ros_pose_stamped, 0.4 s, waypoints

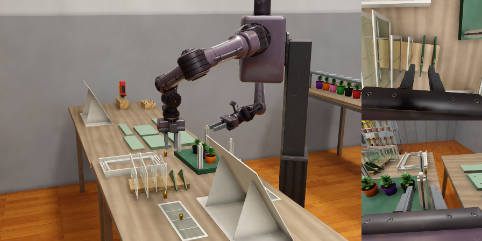R 294 -277 128, 78 56 -26, 59 -81 0, 34. L 404 201 176, 4 -9 -100, -90 -45 0, 26. Base. Camera -29 1832 732, 22 -94 -26, -97 -23 -1
right_pose: {position: {x: 0.2939, y: -0.2767, z: 0.1279}, orientation: {x: -0.756, y: -0.245, z: -0.578, w: 0.186}}
right_gripper: {position: 0.0342}
left_pose: {position: {x: 0.4045, y: 0.2008, z: 0.1756}, orientation: {x: 0.849, y: -0.526, z: 0.042, w: 0.026}}
left_gripper: {position: 0.0262}
base: {forward: 0.0000, left: 0.0000, turn_left: 0.000}

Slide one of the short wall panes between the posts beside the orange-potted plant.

right_pose: {position: {x: 0.2937, y: -0.2767, z: 0.1279}, orientation: {x: -0.754, y: -0.244, z: -0.580, w: 0.188}}
left_pose: {position: {x: 0.4325, y: 0.2257, z: 0.1530}, orientation: {x: 0.846, y: -0.533, z: 0.001, w: 0.000}}
base: {forward: -0.0002, left: 0.0001, turn_left: 0.001}
